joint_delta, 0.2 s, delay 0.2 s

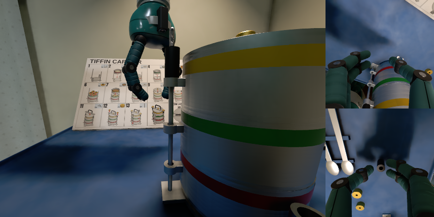R joints 101 83 -79 106 -82 81 23, 491 -307 44, 0 0 -100, -92 -38 0, 24, tips 0 -21 145, 12 20 147, -12 20 147. L joints 130 64 -89 116 -68 82 31, 421 113 143, 0 0 -100, 70 -71 0, 36, tips 0 27 146, 12 -26 147, -12 -26 147. Torso joints 416. Base. Head 16 11. Camera 190 26 153, 94 28 -18, 28 -96 0

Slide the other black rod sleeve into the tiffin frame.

R492498498501493491502496t500503501i500496500m500495500 L500500500500500500500501t500500500i500500500m500500500 B500500500
